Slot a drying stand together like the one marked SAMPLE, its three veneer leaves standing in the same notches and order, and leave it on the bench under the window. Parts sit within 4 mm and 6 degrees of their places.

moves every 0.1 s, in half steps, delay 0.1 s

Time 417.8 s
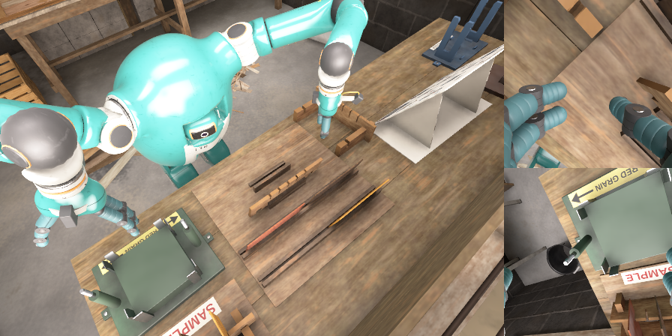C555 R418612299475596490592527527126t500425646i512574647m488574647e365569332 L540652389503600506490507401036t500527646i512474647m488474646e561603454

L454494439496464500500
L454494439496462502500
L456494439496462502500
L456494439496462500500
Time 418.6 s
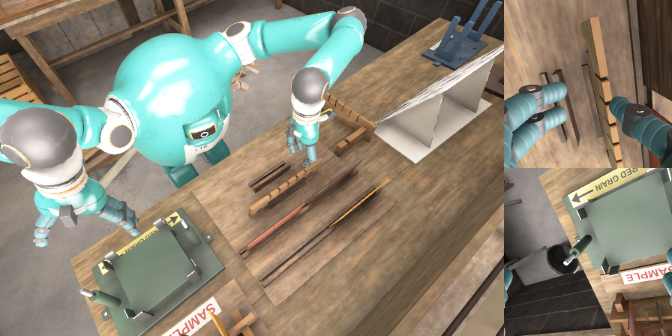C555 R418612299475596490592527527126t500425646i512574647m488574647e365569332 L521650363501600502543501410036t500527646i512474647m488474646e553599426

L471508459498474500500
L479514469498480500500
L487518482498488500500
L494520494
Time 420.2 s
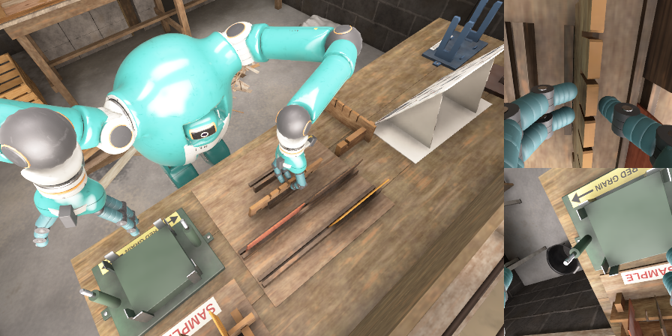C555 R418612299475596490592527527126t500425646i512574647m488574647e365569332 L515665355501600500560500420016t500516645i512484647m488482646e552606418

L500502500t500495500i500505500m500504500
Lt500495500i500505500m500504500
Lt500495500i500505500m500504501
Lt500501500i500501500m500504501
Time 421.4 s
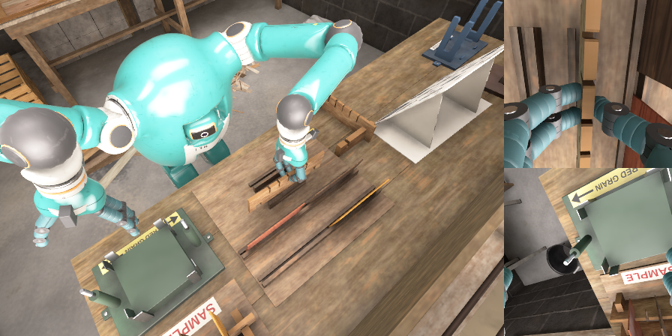C555 R418612299475596490592527527126t500425646i512574647m488574647e365569332 L515657356501600500556500417003t500509645i512489647m488488646e551603419

L527474543500536500500
L528486549500538502500
L528490551500538500500
L528492551500538500500e518496555
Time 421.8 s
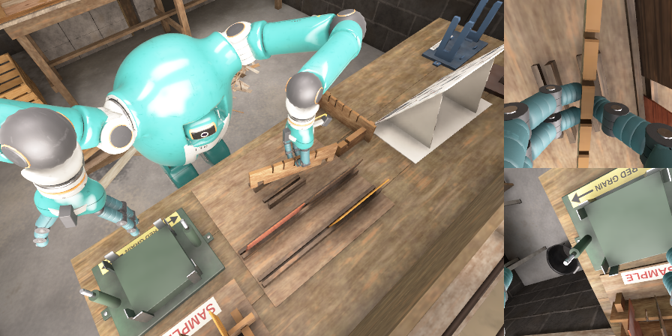C555 R418612299475596490592527527126t500425646i512574647m488574647e365569332 L522651366501600500529500404003t500509645i512489647m488488646e556602431

L530494551500538500500
L530496551502536500500
L530496551502538500500
L528494551500538500500
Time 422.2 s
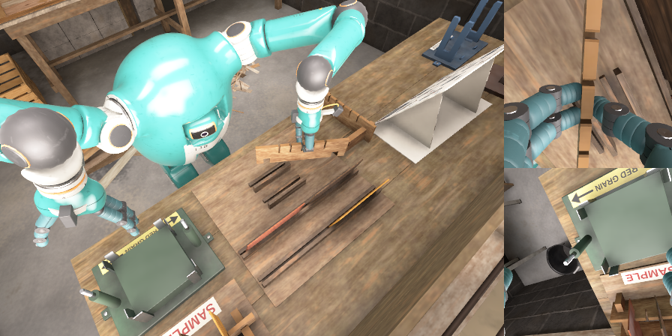C555 R418612299475596490592527527126t500425646i512574647m488574647e365569332 L528650377501600500501500400003t500509645i512489647m488488646e560602443

L530496551502538500500
L530496551502538500500
L530496551500538500500
L530494551500538500500
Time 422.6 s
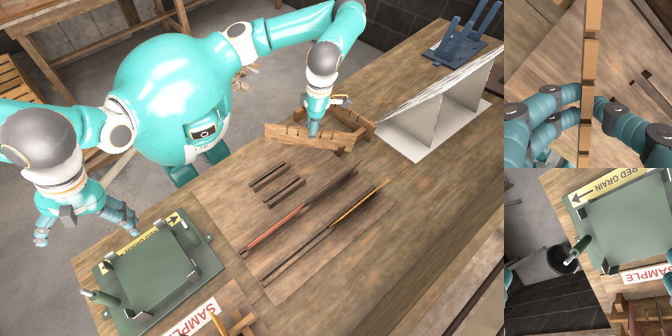C555 R418612299475596490592527527126t500425646i512574647m488574647e365569332 L535649389501600500473500404003t500509645i512489647m488488646e562603456

L528496551502538500500
L528496549502536500500
L530498551500536500500
L530498551500538500500e488492564
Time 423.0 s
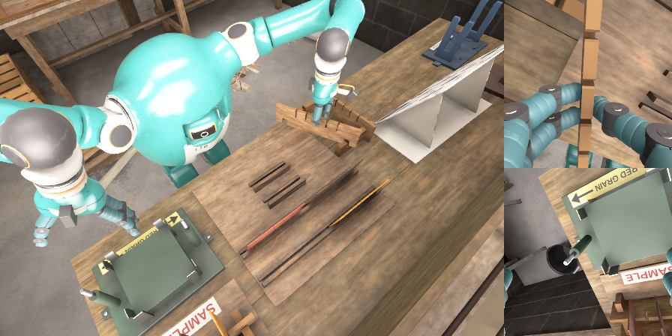C555 R418612299475596490592527527126t500425646i512574647m488574647e365569332 L541649400501600501448501415003t500509645i512489647m488488646e561604469

L530500551500538500500e486494564
L529500547500536500500
L525504543502532500500
L519510533502528500500
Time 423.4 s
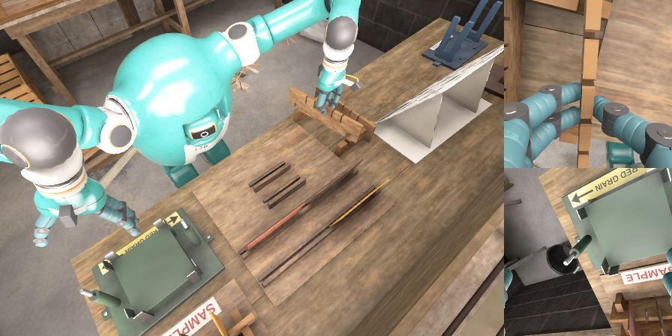C555 R418612299475596490592527527126t500425646i512574647m488574647e365569332 L547649410500600501427501432003t500509645i512489647m488488646e558603482

L515514524500522500500
L510518514500512500500t500481490m500517492
L504518506500506500500
L500512500
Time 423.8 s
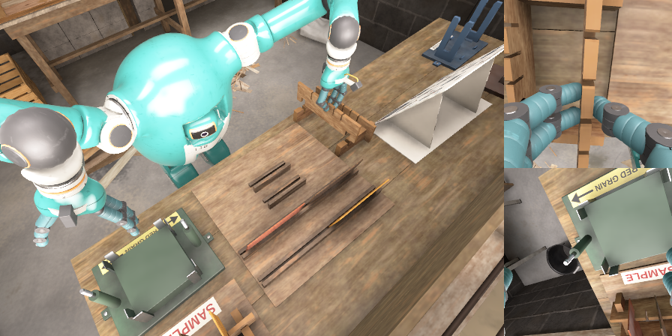C555 R418612299475596490592527527126t500425646i512574647m488574647e365569332 L549653414500600501420501440003t500509645i512489647m488488646e556604486

hold
hold
hold
L500502500496498504500
L502504500492498506500
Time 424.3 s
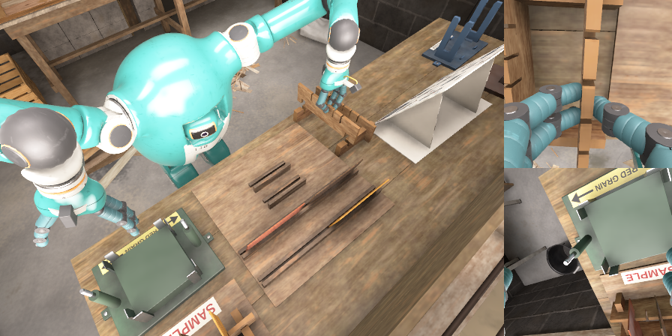C555 R418612299475596490592527527126t500425646i512574647m488574647e365569332 L549653413500600501420501440003t500509645i512489647m488488646e556604487

L502504500492498504500
hold
hold
L500500500
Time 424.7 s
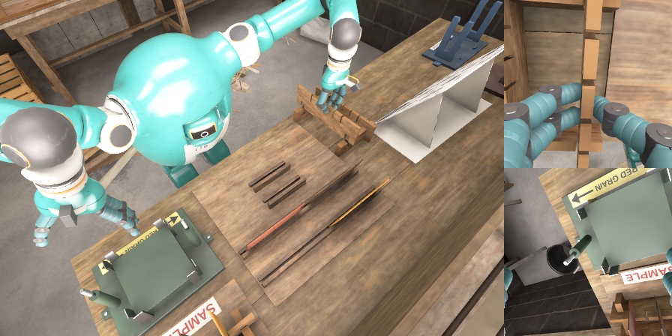C555 R418612299475596490592527527126t500425646i512574647m488574647e365569332 L549654413498600497420496440003t500509645i512489647m488488646e555604489

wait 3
L502500502
L502504502
L500508500
L500510500
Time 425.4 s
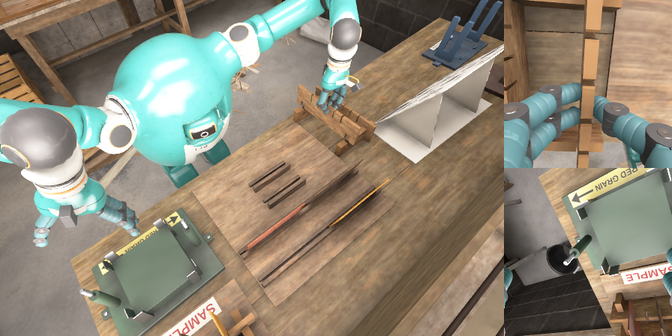C555 R418612299475596490592527527126t500425646i512574647m488574647e365569332 L549655414498600497421496439003t500509645i512489647m488488646e555604489

L500512500
L500512500
Lt500481491m500518491
L500504500
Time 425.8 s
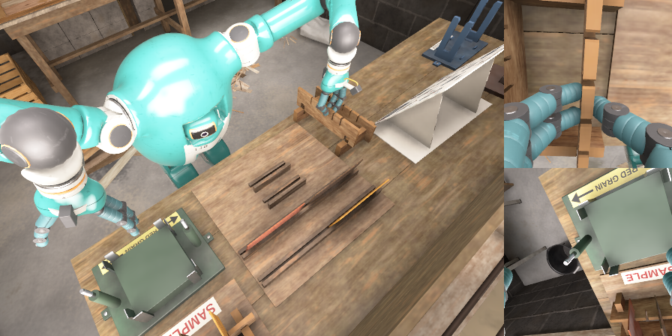C555 R418612299475596490592527527126t500425646i512574647m488574647e365569332 L549657414498600496421496439003t500509645i512489647m488488646e555604489

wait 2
L500504500
L500508500
L500512502
L500512500
